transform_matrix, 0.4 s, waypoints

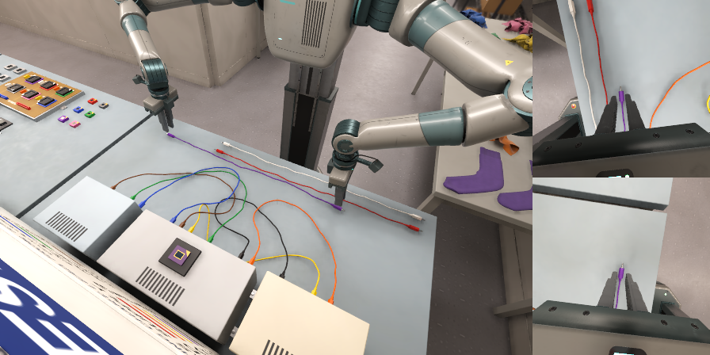R 409 -443 58, 0 -17 -98, -100 1 0, 19. L 426 311 58, 0 17 -98, 100 -3 0, 19. Base. Camera 932 290 729, -55 -28 -78, -46 89 1
right matrix: -0.011 -1.000 -0.005 0.409 -0.985 0.012 -0.173 -0.443 0.173 0.003 -0.985 0.058; gripper: 0.019
left matrix: 0.026 1.000 0.003 0.426 0.984 -0.026 0.175 0.311 0.175 -0.002 -0.985 0.058; gripper: 0.019
base: 0.000 0.000 0.000

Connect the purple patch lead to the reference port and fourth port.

right matrix: -0.021 -1.000 -0.002 0.409 -0.985 0.021 -0.170 -0.443 0.170 -0.001 -0.985 0.014
left matrix: 0.092 0.996 0.013 0.425 0.981 -0.093 0.169 0.310 0.170 -0.003 -0.985 0.013
